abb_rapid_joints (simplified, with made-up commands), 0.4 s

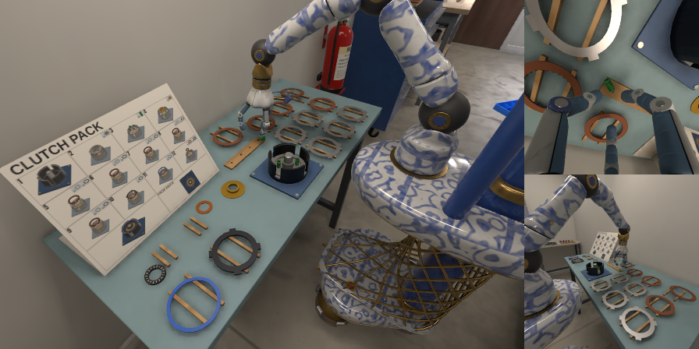R joints 0 38 16 90 -4 51 -76, 561 129 58, 0 11 -99, -2 99 11, 54, tips 0 -24 147, 21 12 146, -48 28 147. Torso joints 521. Base. Camera 82 780 604, 42 -59 -69, -81 -58 0
MoveAbsJ [-0.2,38.3,15.9,90.3,-4.3,51.2,-75.9], v10, fine, tool0;
g_MoveTo 53.6;
Set_thumb [0.0,-24.4,146.9];
Set_index [21.1,12.3,146.5];
Set_middle [-48.3,27.7,146.8];
Set_torso [520.8];
Set_base [0.0,0.0,0.0];

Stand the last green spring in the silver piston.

MoveAbsJ [0.2,35.5,13.1,95.1,0.9,45.6,-63.5], v50, fine, tool0;
Set_thumb [0.0,-24.8,147.0];
Set_index [21.3,11.9,146.5];
Set_middle [-48.6,27.8,146.8];
